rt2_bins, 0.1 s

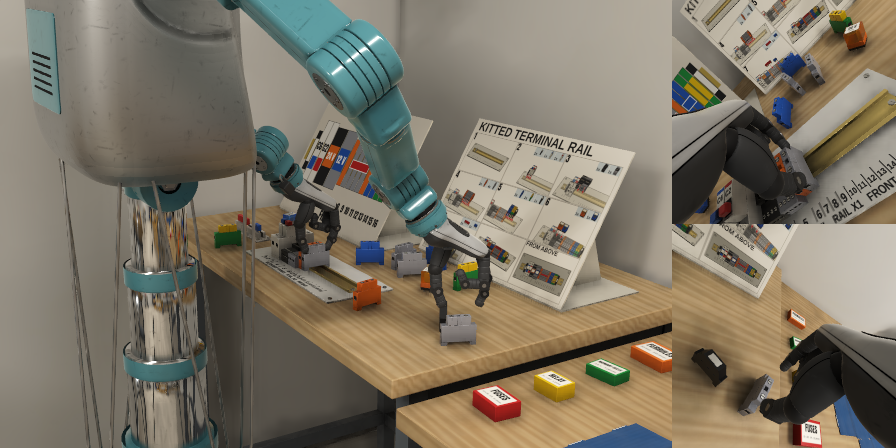R 348 -394 896, 0 0 -100, 91 -42 0, 28, tips 15 17 124, 15 77 125, 6 43 74. L 328 31 874, -1 3 -100, -100 -2 1, 22, tips 15 -20 124, 16 -70 125, 6 -44 63. Base. Camera -498 -1468 1402, 48 83 -27, 87 -50 0

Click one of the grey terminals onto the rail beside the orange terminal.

0 128 127 123 128 128 128 183 128 125 128 128 131 128 128 128 128 128 128 128 128 128 128 193 128 129 128 128 128 128 128 128 128 128 128 128
